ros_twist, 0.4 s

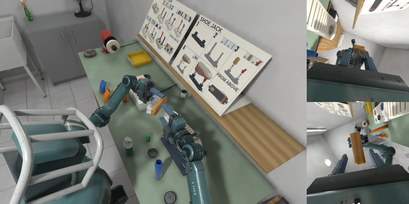R 448 114 1163, 1 100 -7, -13 -7 -99, 65. L 480 194 1153, 37 -93 4, 12 9 99, 36. Base. Camera 188 -309 1749, 31 62 -72, 90 -44 0

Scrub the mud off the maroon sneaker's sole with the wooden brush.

right_twist: {linear: {x: 0.000, y: 0.079, z: -0.006}, angular: {x: 0.00, y: 0.00, z: 0.00}}
right_gripper: {position: 0.065}
left_twist: {linear: {x: 0.000, y: 0.000, z: 0.000}, angular: {x: 0.00, y: 0.00, z: 0.00}}
left_gripper: {position: 0.026}
cmd_vel: {linear: {x: 0.000, y: 0.000}, angular: {z: 0.000}}
